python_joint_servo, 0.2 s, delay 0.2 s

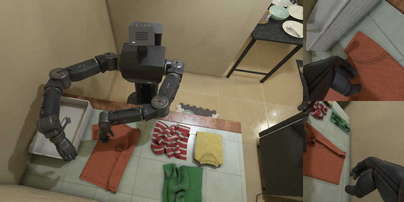R joints 111 47 -97 69 109 -65 -36, 645 -272 1052, 20 -15 -97, 59 81 0, 22, tips 13 22 104, 18 57 105, 4 57 105, -11 57 102, -23 58 92. L joints 100 -8 -100 69 91 -71 1, 502 -144 901, 9 45 -89, -30 86 41, 20, tips 13 -23 104, 18 -55 105, 3 -56 105, -11 -56 102, -23 -58 92. Torso joints 620. Base. Camera 752 119 1909, -46 -4 -89, -12 99 2
right.servo_j([1.932, 0.813, -1.685, 1.210, 1.900, -1.129, -0.635])
right.gripper.move(0.022)
right.move_thumb(0.013, 0.022, 0.104)
right.move_index(0.018, 0.057, 0.105)
right.move_middle(0.004, 0.057, 0.105)
right.move_ring(-0.011, 0.057, 0.102)
right.move_little(-0.023, 0.058, 0.092)
left.servo_j([1.749, -0.141, -1.737, 1.206, 1.584, -1.241, 0.015])
left.gripper.move(0.020)
left.move_thumb(0.013, -0.023, 0.104)
left.move_index(0.018, -0.055, 0.105)
left.move_middle(0.003, -0.056, 0.105)
left.move_ring(-0.011, -0.056, 0.102)
left.move_little(-0.023, -0.058, 0.092)
torso.move(0.620)
base.move(0.000, 0.000, 0.000)

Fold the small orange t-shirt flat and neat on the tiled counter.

left.servo_j([1.751, -0.146, -1.705, 1.208, 1.584, -1.237, 0.030])
left.move_index(0.018, -0.056, 0.105)
left.move_middle(0.003, -0.055, 0.105)
left.move_ring(-0.011, -0.055, 0.102)
base.move(0.000, 0.000, -0.001)
